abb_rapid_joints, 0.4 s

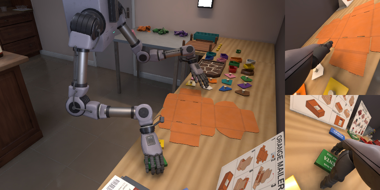R joints -13 17 104 -20 -77 73, 369 -454 834, 2 -3 -100, 43 -90 3, 93, tips 15 -12 123, 25 97 126, 5 97 125, -15 96 122, -38 93 108. L joints 27 8 76 35 -83 -47, 575 256 867, -8 0 -100, -67 74 5, 28, tips 55 -104 75, 30 -141 100, 5 -153 102, -20 -145 98, -44 -122 85. Torso joints 522. Base. Camera 401 -1085 1551, -12 85 -51, 99 14 0
T_ROB_R: MoveAbsJ [-13.1,16.9,103.7,-20.4,-76.6,72.8], vmax, fine, tool0;
T_ROB_R: g_MoveTo 93.2;
T_ROB_R: Set_thumb [15.4,-11.7,122.7];
T_ROB_R: Set_index [25.1,96.6,125.6];
T_ROB_R: Set_middle [5.0,96.5,125.5];
T_ROB_R: Set_ring [-15.2,96.5,122.1];
T_ROB_R: Set_little [-37.7,93.0,107.6];
T_ROB_L: MoveAbsJ [26.7,8.4,76.2,35.4,-82.8,-47.5], vmax, fine, tool0;
T_ROB_L: g_MoveTo 28.3;
T_ROB_L: Set_thumb [55.1,-103.7,74.6];
T_ROB_L: Set_index [30.0,-140.8,100.2];
T_ROB_L: Set_middle [5.0,-153.1,102.1];
T_ROB_L: Set_ring [-20.1,-144.5,97.7];
T_ROB_L: Set_little [-44.3,-122.2,85.2];
Set_torso [521.8];
Set_base [0.0,0.0,0.0];

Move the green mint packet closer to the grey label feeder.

T_ROB_R: MoveAbsJ [-13.1,17.0,104.1,-20.3,-76.9,72.7], vmax, fine, tool0;
T_ROB_R: g_MoveTo 85.6;
T_ROB_R: Set_thumb [15.4,-3.7,124.7];
T_ROB_R: Set_index [25.0,96.9,125.5];
T_ROB_R: Set_middle [5.0,97.0,125.5];
T_ROB_R: Set_ring [-15.3,96.9,122.0];
T_ROB_R: Set_little [-38.4,95.0,106.5];
T_ROB_L: g_MoveTo 28.5;
T_ROB_L: Set_thumb [55.4,-104.0,74.5];
T_ROB_L: Set_index [30.2,-143.5,96.2];
T_ROB_L: Set_middle [5.0,-153.2,102.0];
T_ROB_L: Set_ring [-19.8,-144.5,97.8];
T_ROB_L: Set_little [-44.5,-122.1,85.3];
